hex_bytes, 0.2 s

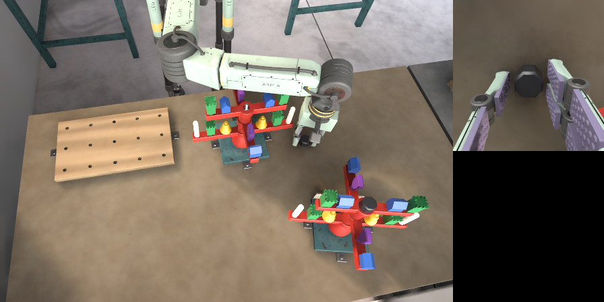R 241 751 427, 0 100 0, -97 0 26, 38. Camera 776, 2 89 46, 100 -2 0

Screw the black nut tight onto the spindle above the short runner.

800800800800800800FFF
